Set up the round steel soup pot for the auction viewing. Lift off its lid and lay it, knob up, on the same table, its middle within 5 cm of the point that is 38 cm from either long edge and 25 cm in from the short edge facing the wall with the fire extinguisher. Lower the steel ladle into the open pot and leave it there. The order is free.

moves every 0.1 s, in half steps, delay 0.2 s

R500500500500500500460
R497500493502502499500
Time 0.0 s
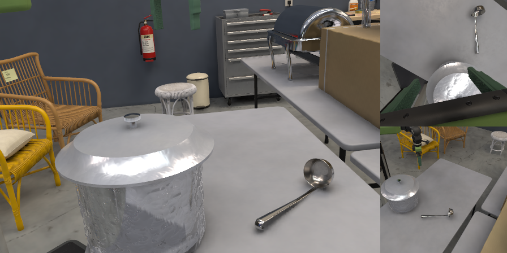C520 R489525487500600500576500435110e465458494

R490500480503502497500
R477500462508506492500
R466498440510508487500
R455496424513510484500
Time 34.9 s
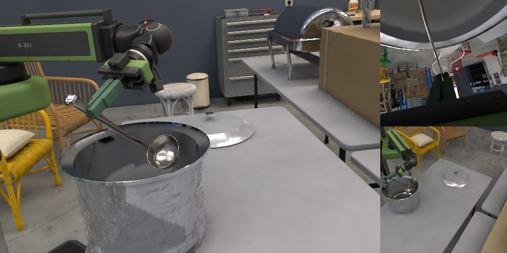C520 R444557429451542424584500446003e454529489

R500562500e498558501
R501564502e498558501
R501566502e498558501
R501566502e498558501
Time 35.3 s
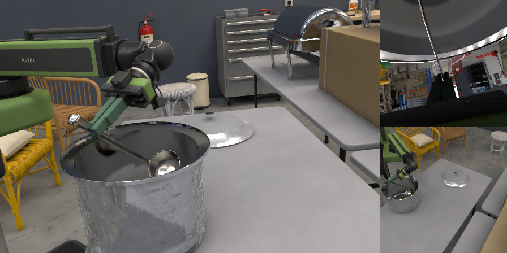C520 R444569428451542424584500446003e454539489

R500566500e497558499
R500564500e500558500
R500564500e500558500
R500560500e500558500
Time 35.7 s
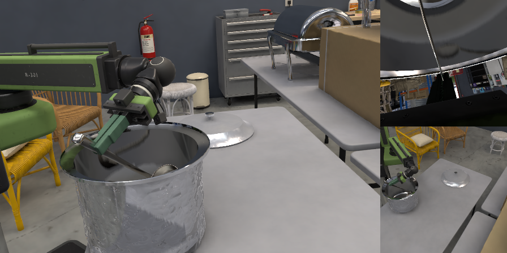C520 R444579429451542424584500446003e454549489

R500554500e501558502
R500544500e501550502
R501530502e501536502
R501516502e501520502
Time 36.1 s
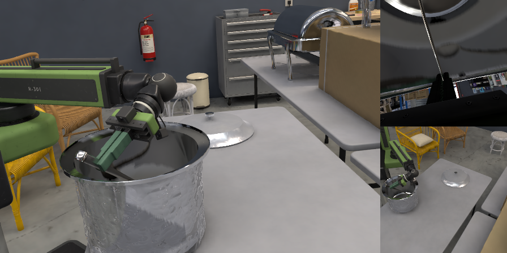C520 R444588428450541424584500446003e454559489

Re500508500
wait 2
R500502500
R500504500
R500506500e500506500
R500508500e500510500
R500510500e500514500
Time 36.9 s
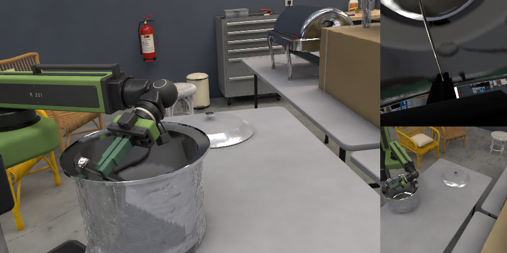C520 R444591429450541424584500446003e454563489

R500510500e500514500
R500512500e500512500
R501512502e500514500
R501512502e500516500
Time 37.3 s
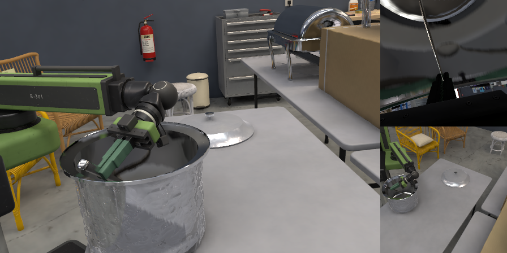C520 R444592429450541423584500446003e454565489

R500498500e500498500
Re499496498
hold
hold
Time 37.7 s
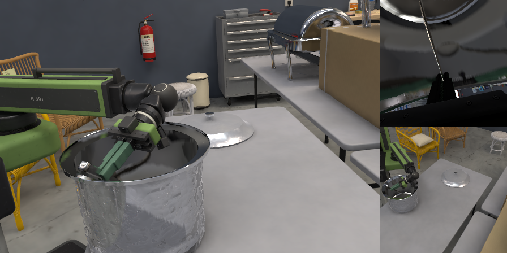C520 R444593429451541423584500446003e454566489

hold
R500502500500500500540
R500502500500500500540
R500502500500500500540
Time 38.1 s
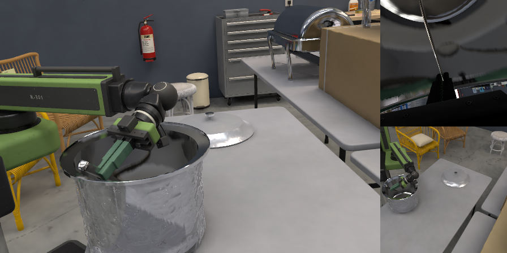C520 R444592428450541424584500446003e454565489

hold
hold
hold
hold
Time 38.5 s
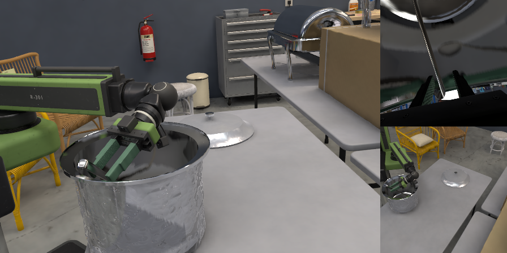C520 R444593428450541424584500446047e454565489

hold
hold
R501498502
R501490502e501492502
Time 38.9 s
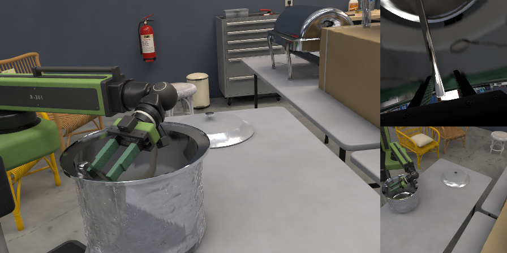C520 R444593428450541424584500446047e454565489

R500476500e501478502
R500458500e500462500
R500442500e501448502
R500430500e502442504
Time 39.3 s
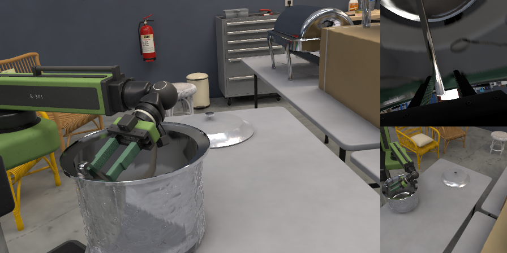C520 R444592429450541424584500446047e454564489

R500428500e502442504
R500430500e501442502
R500434500e501442502
R500436500e501442502
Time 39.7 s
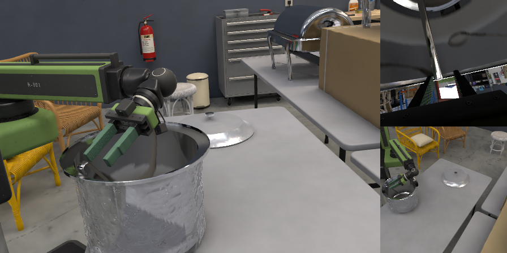C520 R444581428450540423584500446047e454555489

R500436500e501442502
R500436500e501442502
R501434502e501442502
R501436502e501442502
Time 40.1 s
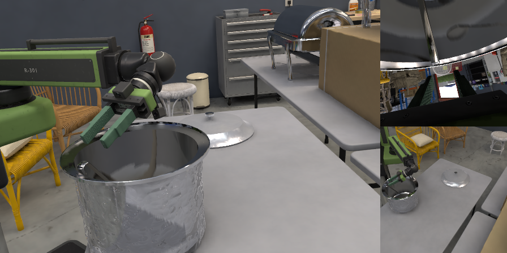C520 R444571428450539423584500446047e454545489

R500438500e500442500
R500444500e499442498
R500456500e498448496
R500472500e499466498
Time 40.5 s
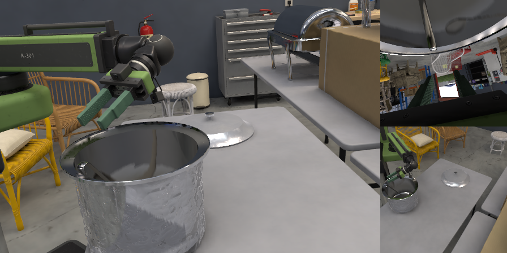C520 R444561429450539423584500446047e454535489

hold
hold
hold
hold
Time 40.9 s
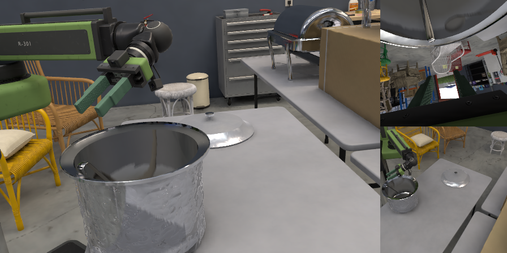C520 R444556429450541424584500446047e454528489

hold
hold
hold
hold
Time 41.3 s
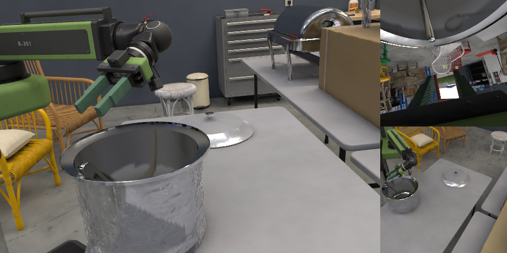C520 R444556428450541424584500446047e454528489

hold
hold
hold
hold
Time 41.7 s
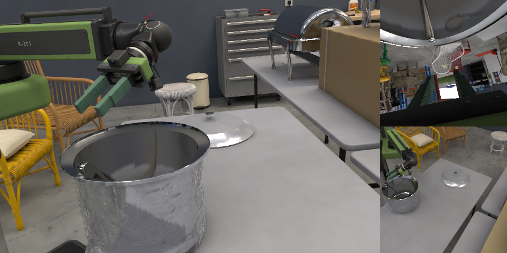C520 R444556428450541424584500446047e454528489

done
